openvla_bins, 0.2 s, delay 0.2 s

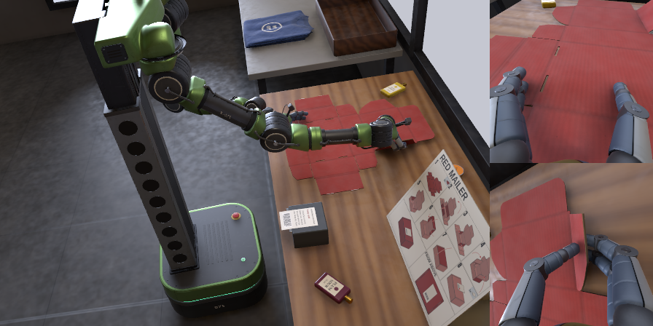R 564 -85 1741, 59 32 74, 12 87 -47, 0, tips 0 4 139, 12 21 144, -12 19 144. L 260 -146 1925, 92 12 38, 20 68 -70, 126, tips 0 75 145, 12 -74 147, -12 -75 147. Base. Camera 1235, -15 -73 -67

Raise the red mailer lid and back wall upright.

112 112 115 125 129 114 0 128 129 128 128 128 128 128 126 128 128 128 128 128 128 128 238 128 128 128 128 128 128 128 128 128 128 128 128
